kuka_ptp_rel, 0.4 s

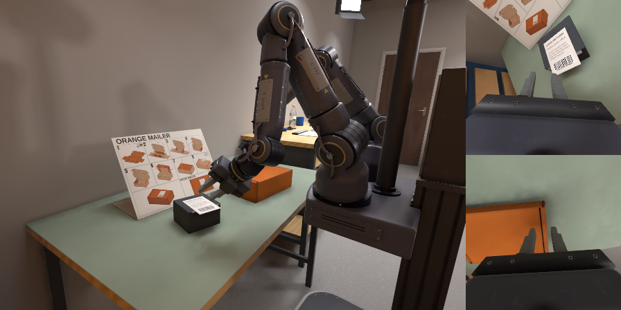R joints -45 53 -56 95 26 54 -11, 493 -156 148, 0 -1 -100, -5 -100 1, 30. L joints -4 27 -71 141 -60 -57 -36, 343 420 148, 76 14 -64, -44 -62 -65, 30. Torso joints 508. Base. Camera -134 883 415, 63 -75 -23, -76 -65 2

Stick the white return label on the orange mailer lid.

R: PTP_REL {A1 0.00, A2 0.00, A3 0.01, A4 0.06, A5 0.02, A6 -0.07, A7 -0.02}
L: PTP_REL {A1 18.85, A2 10.41, A3 7.96, A4 -2.16, A5 -2.65, A6 -23.87, A7 -17.37}
